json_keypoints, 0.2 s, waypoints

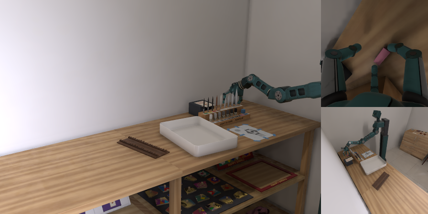R 755 238 31, 27 23 -93, -72 -59 -36, 73, tips 0 -45 152, 39 22 152, -39 23 152. Base. Camera -1416 1217 747, 93 -22 -30, -23 -97 0
{"arm": {"points": [722.2, 210.9, 143.6, 788.6, 266.1, 48.1, 721.5, 210.7, 14.8], "thumb": [0.0, -44.8, 152.3], "index": [38.7, 22.3, 152.3], "middle": [-39.1, 22.6, 152.4]}, "base": [0.0, 0.0, 0.000]}

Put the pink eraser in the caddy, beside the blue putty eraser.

{"arm": {"points": [722.2, 211.1, 137.1, 788.6, 266.3, 41.7, 721.5, 211.0, 8.4], "thumb": [0.0, -44.4, 152.3], "index": [38.8, 22.6, 152.4], "middle": [-38.7, 22.0, 152.4]}}
